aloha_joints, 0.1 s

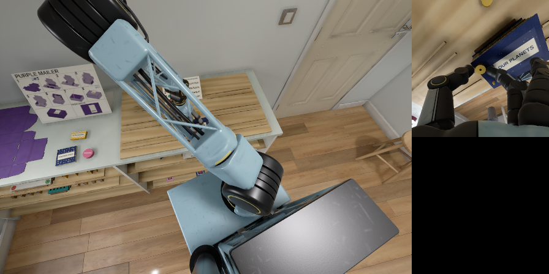R joints -36 47 -37 126 65 29 92, 567 36 93, 1 0 -100, -82 -57 0, 26, tips 0 -26 176, 30 109 169, 0 24 178, -30 107 170. Torso joints 646. Camera -1 175 939, 44 -21 -87, -44 -90 0
[-0.629, 0.816, -0.652, 2.204, 1.136, 0.503, 1.604, 0.17, 0.000, -0.026, 0.176, 0.030, 0.109, 0.169, 0.000, 0.024, 0.178, -0.030, 0.107, 0.170, 0.646]

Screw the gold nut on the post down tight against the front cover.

[-0.564, 0.782, -0.568, 2.203, 1.040, 0.443, 1.256, 0.18, 0.000, -0.026, 0.175, 0.030, 0.120, 0.161, 0.000, 0.024, 0.178, -0.030, 0.120, 0.161, 0.646]
